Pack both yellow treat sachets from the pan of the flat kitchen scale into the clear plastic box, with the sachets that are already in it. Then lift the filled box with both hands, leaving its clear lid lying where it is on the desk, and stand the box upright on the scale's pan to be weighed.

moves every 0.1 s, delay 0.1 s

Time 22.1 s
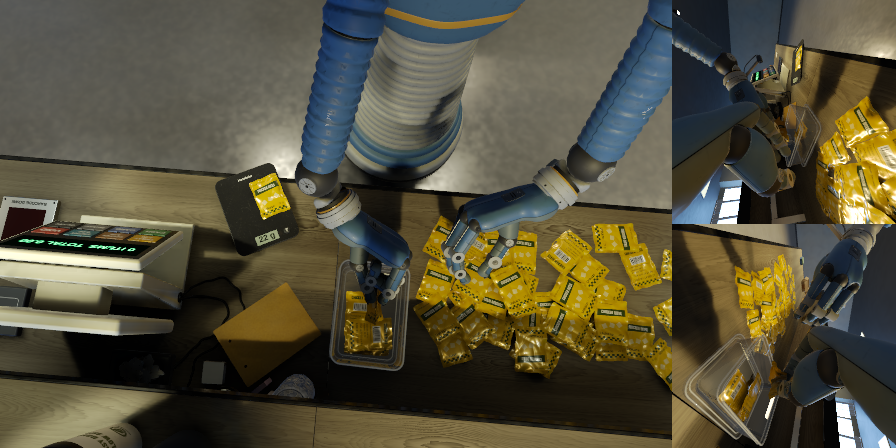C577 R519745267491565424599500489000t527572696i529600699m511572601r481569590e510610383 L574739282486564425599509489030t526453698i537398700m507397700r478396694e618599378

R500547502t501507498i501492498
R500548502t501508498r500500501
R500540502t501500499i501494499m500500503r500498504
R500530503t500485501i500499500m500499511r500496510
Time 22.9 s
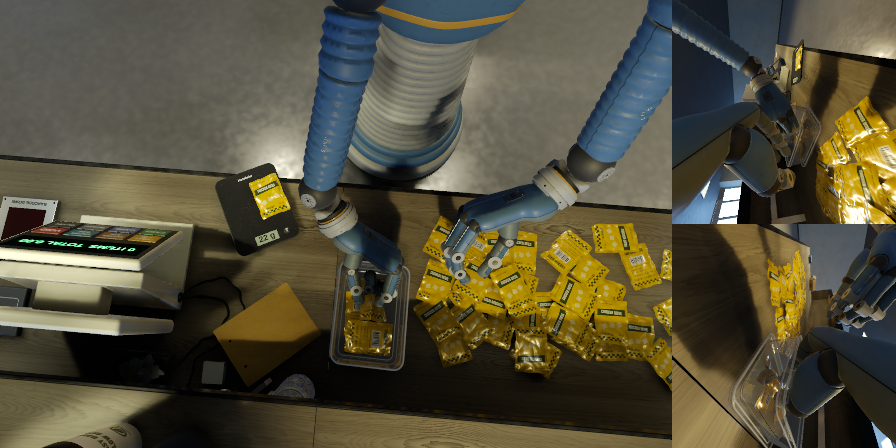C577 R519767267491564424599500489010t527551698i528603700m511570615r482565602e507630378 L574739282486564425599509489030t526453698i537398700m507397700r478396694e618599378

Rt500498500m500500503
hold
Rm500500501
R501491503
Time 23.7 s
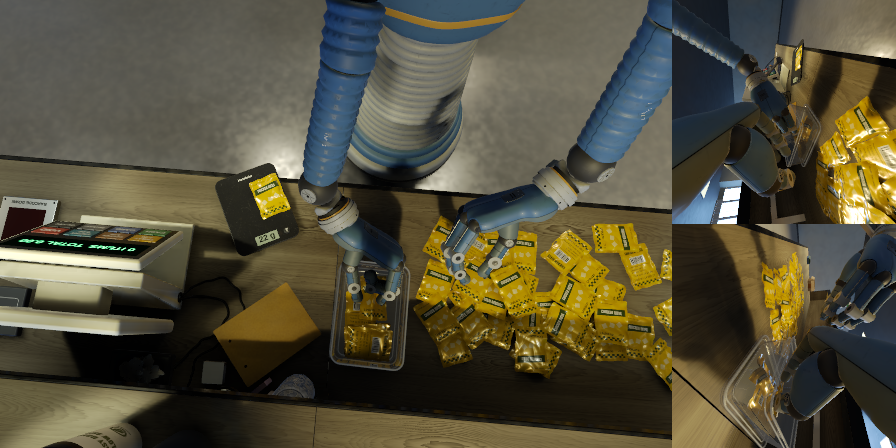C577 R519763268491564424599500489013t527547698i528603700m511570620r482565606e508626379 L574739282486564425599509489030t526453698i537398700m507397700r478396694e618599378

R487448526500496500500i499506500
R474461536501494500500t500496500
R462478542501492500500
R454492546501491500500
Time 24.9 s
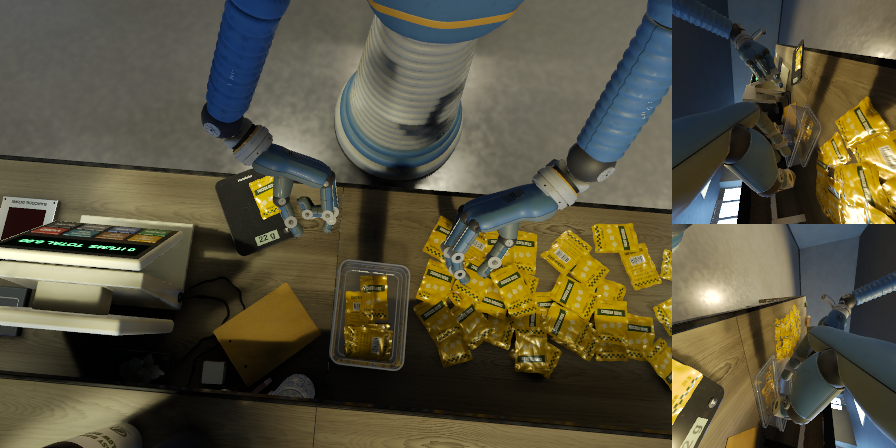C577 R485746307512563424599500515023t526540698i528609700m511570620r482565606e484606385 L574739282486564425599509489030t526453698i537398700m507397700r478396694e618599377

R453515547501490501500
R453517547501490500500
R454520546501491500500
R455520544501491500500
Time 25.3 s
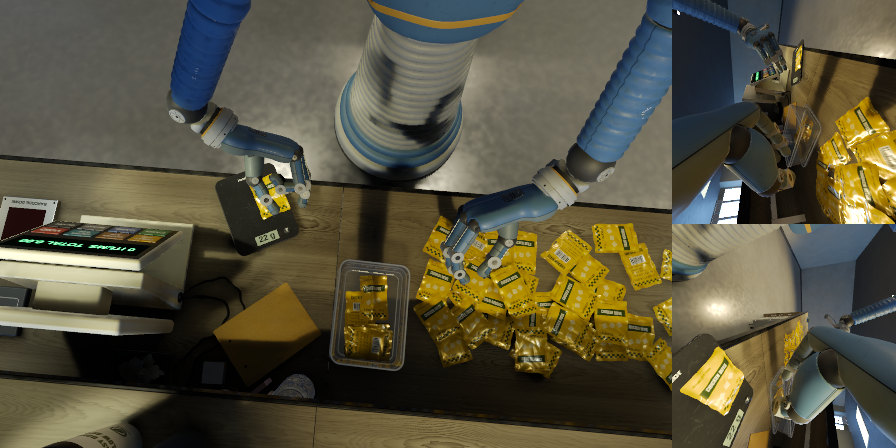C577 R467752324522564426596499527024t526540698i528609700m511570620r482565606e472612385 L574739282486564425599509489030t526453698i537398700m507397700r478396694e618599377

R458519542501492501500
R466515535501494501500
R475511526501496501500
R486506516
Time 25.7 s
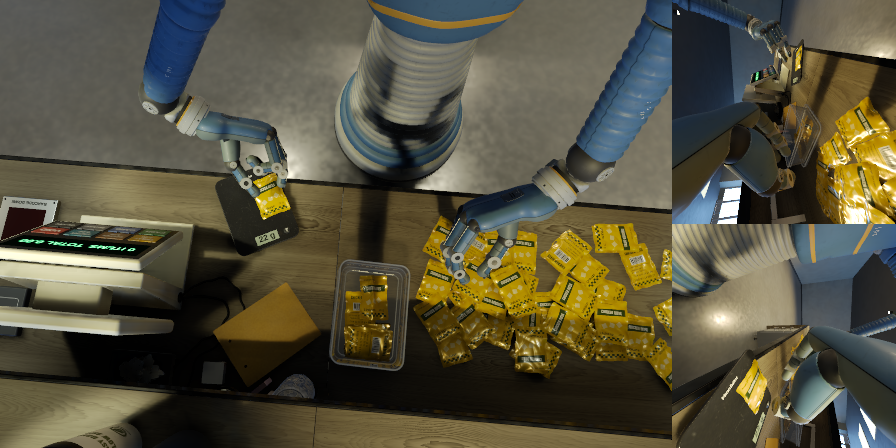C577 R454758337529564428593499536024t526540698i528609700m511570620r482565606e460620387 L574739282486564425599509489030t526453698i537398700m507397700r478396694e618599377

R494502508500499501500
hold
hold
hold
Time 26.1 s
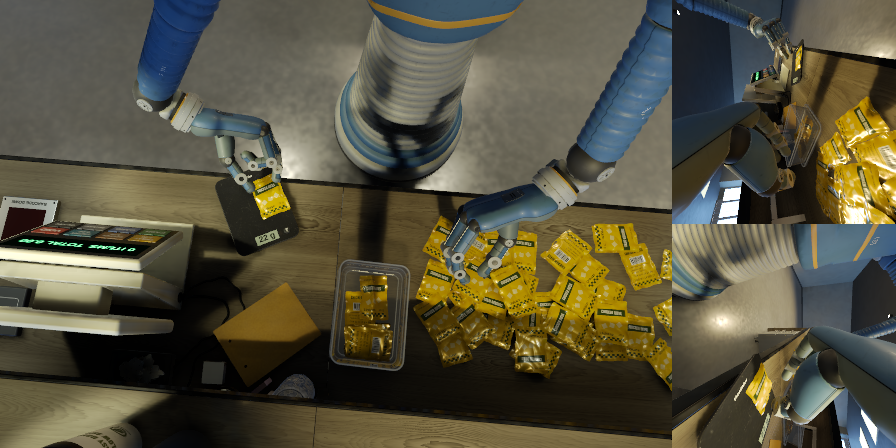C577 R452759340529564429593499537024t526540698i528609700m511570620r482565606e457623387 L574739282486564425599509489030t526453698i537398700m507397700r478396694e618599377

hold
hold
R502505498500499501500
R503513494500498501500
R503522491501497500500
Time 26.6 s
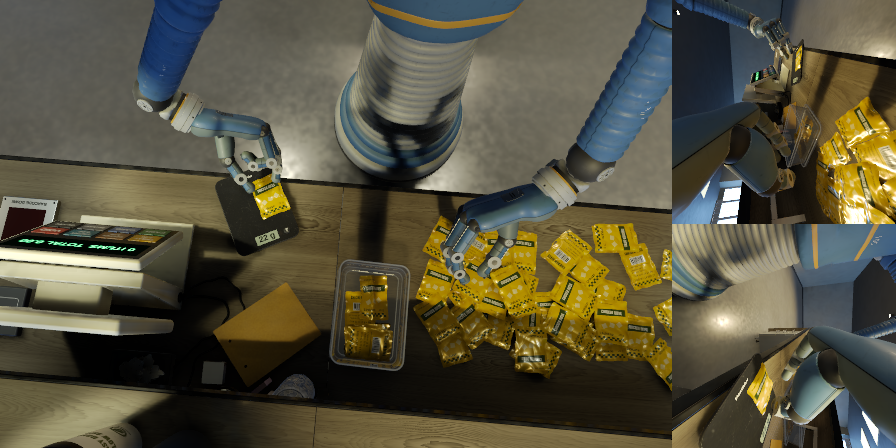C577 R452760340529564429593499537024t526540698i528609700m511570620r482565606e458623387 L574739282486564425599509489030t526453698i537398700m507397700r478396694e618599377

R503527491
R502526495500499500500
R501521498
R501513501
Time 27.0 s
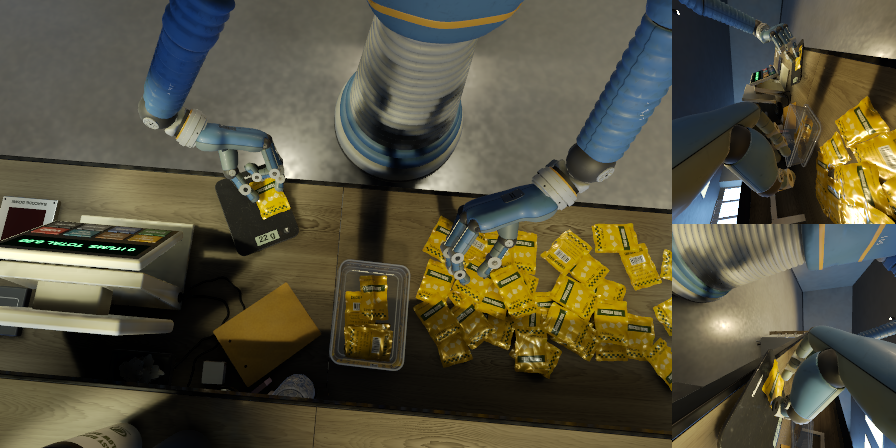C577 R453770337532565431591498541024t526540698i528609700m511570620r482565606e457633386 L574739282486564425599509489030t526453698i537398700m507397700r478396694e618599377

R501507502t501505500i500496500
R501508502t502506500i501495500
hold
Rt502505500i501495500
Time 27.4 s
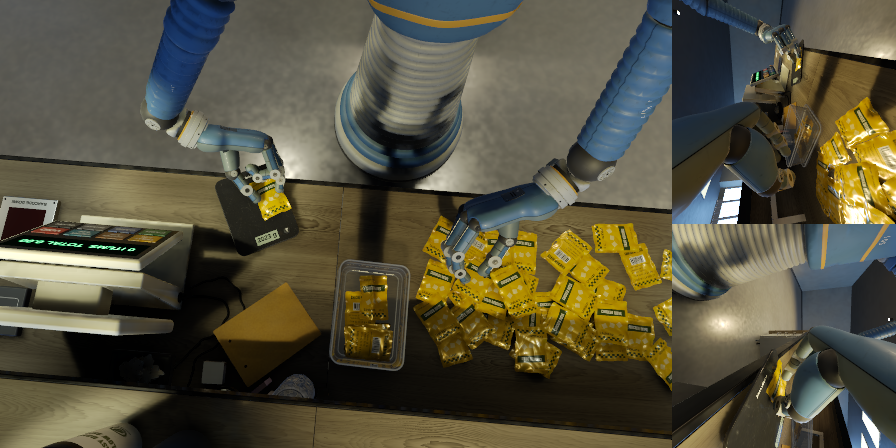C577 R453771336532564430591498540019t524544698i528608700m511570620r482565606e456635386 L574738283486564425599509489030t526453698i537398700m507397700r478396694e618600377

Rt502505500i501495500
Ri501494500
Rt502505500i500499500
Rt502505500
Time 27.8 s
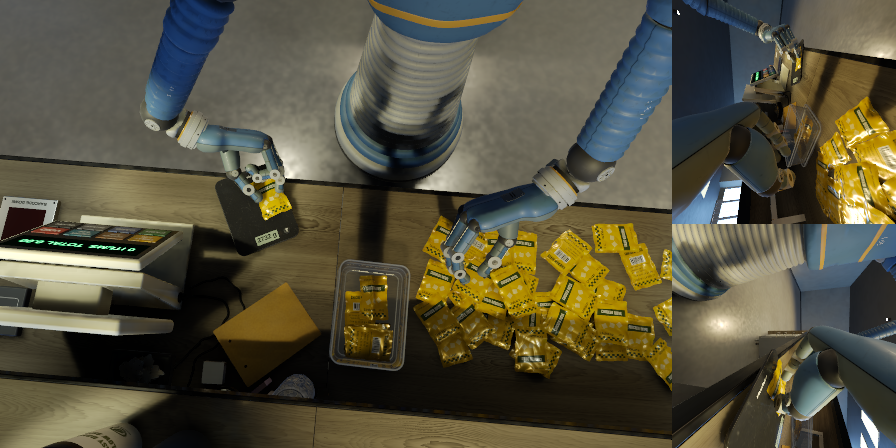C577 R453771337533563430591497540015t524548698i528607701m511570620r482565606e455636387 L574739282486564425599509489030t526453698i537398700m507397700r478396694e618600377

hold
Rt502505500
Rt502505500
hold
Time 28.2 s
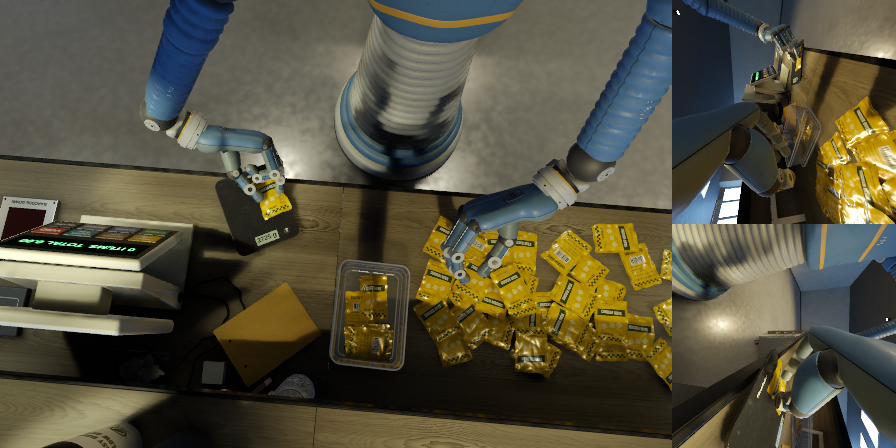C577 R453771336533563430591497540012t524552698i527608700m511570620r482565606e455636387 L574739282486564425599509489030t526453698i537398700m507397700r478396694e618600377

Rt502505500
Rt502505500
Rt502505500
Rt502505500
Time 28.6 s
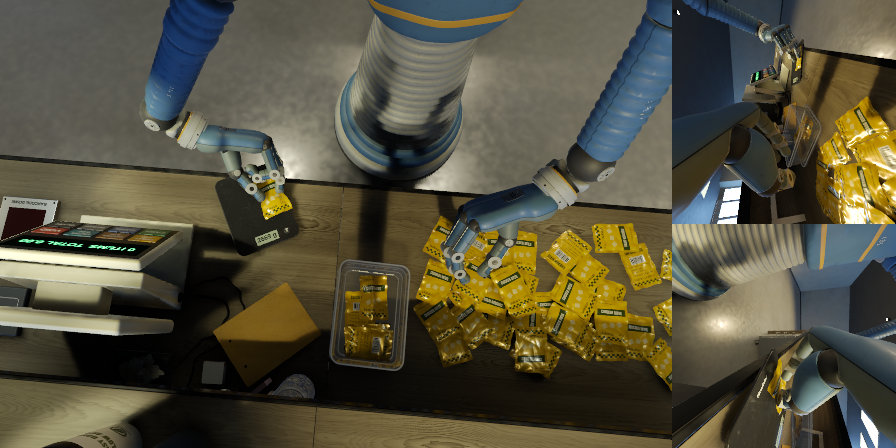C577 R453771336533563430591497540008t524555698i527608700m511570620r482565606e455636387 L574739282486564425599509489030t526453698i537398700m507397700r478396694e618600377

Rt502506500
hold
Rt502506500
Rt502507499
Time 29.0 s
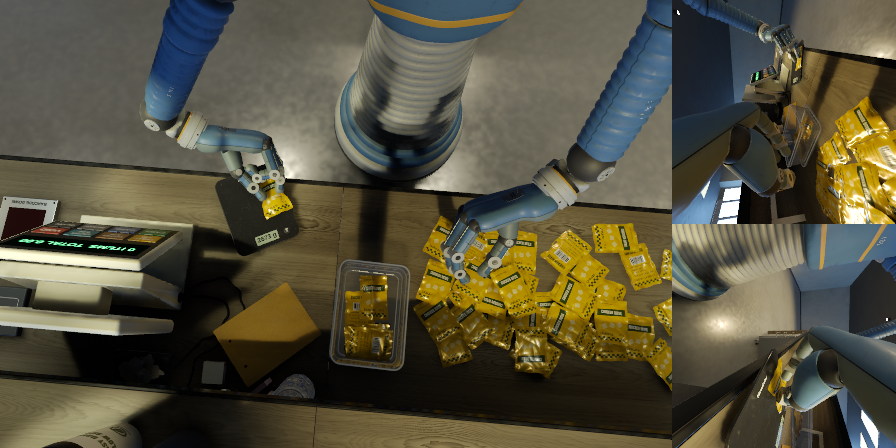C577 R453771336533564430591497540003t524560699i527608700m511570620r482565606e455636387 L574739282486564425599509489030t526453698i537398700m507397700r478396694e618600377

hold
Rt502506499
Rt502505500
hold
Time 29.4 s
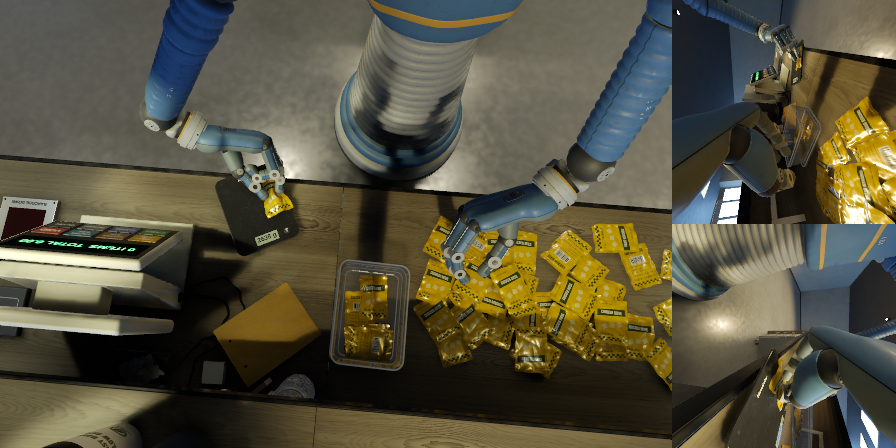C577 R453771336533563430591497540000t524565698i527608700m511570620r482565606e455636387 L574739282486564425599509489030t526453698i537398700m507397700r478396694e618600377

Rt502500500i500497500
Rt503507497i502489498m500500497r500500498
Rt504514495i503482496m500499495r500500495
Rt504519493i504478494m500499495
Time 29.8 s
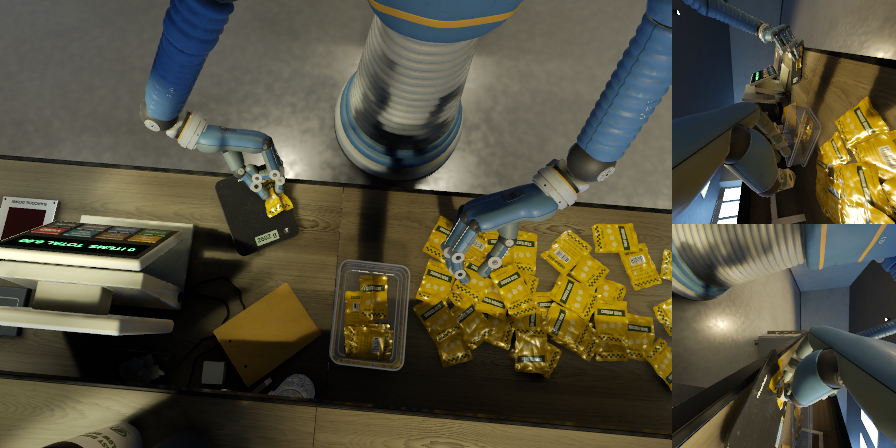C577 R453771336533563430591497540000t525569697i528606700m511570618r482565605e455636387 L574739282486564425599509489030t526453698i537398700m507397700r478396694e618600377

Ri503480495m500500495r500500495
Rm500500495r500500495
Rm500500495
Rm500500495r500501496
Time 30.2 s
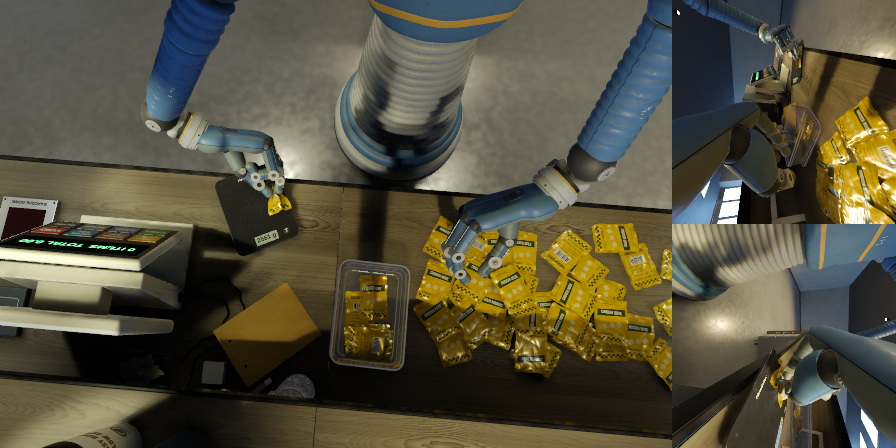C577 R454771336533563430591497540000t527576695i528603699m511570612r482565599e455636387 L574739282486564425599509489030t526453698i537398700m507397700r478396694e618600377

R498501502m500500495r500501496
R498492502t502510496m500500495r500501496
R501478500m500500495r500501496
R507462496500502503500m500501496r500501497
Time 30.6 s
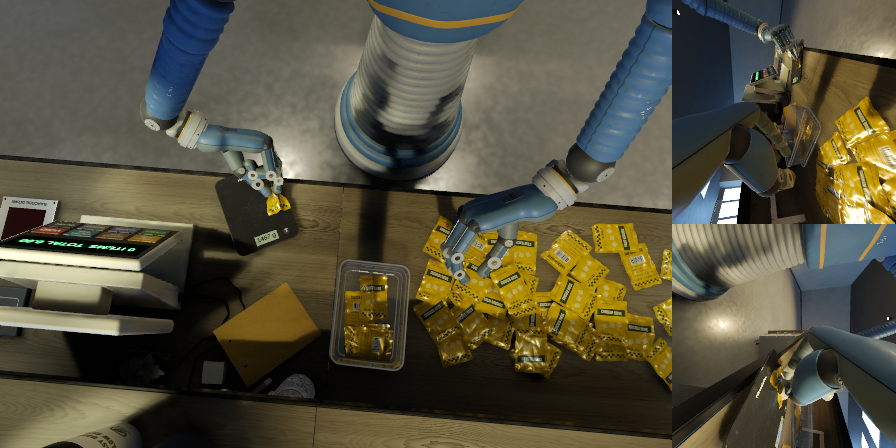C577 R453770336532564430592498540000t527575695i528602699m511570606r482566594e456635387 L574739282486564425599509489030t526453698i537398700m507397700r478396694e618600377

R516450488500504502500t501509497i502485496m500501497r500502497
R524445481500506501500t502511496i503484495m500502498
R531448473500508501500r500502499
R536452468500509500500i502485496m500501499 L501499501
